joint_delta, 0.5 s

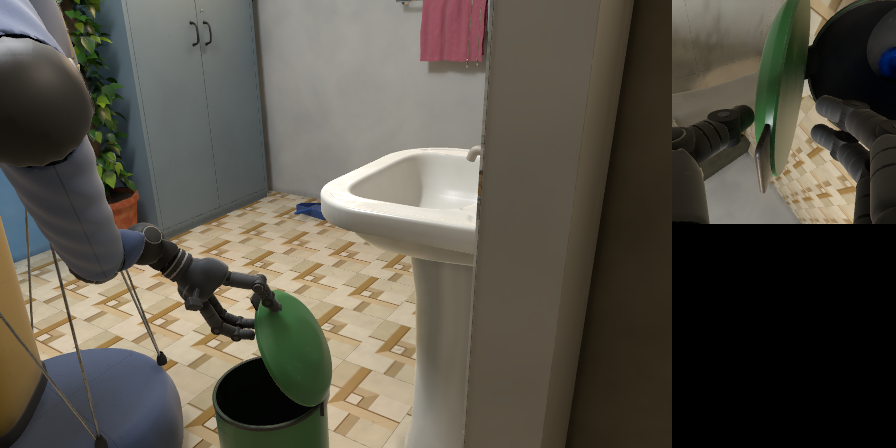R joints 44 54 -126 115 60 -53 -102, 507 -302 541, 73 0 -69, -65 30 -69, 57, tips 0 -40 176, 15 39 178, -15 39 178. Torso joints 692. Camera 485 -1233 1084, 18 92 -36, 98 -21 -3

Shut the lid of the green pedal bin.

R428418514465728450290499t500501500i500499500m500500500 T499
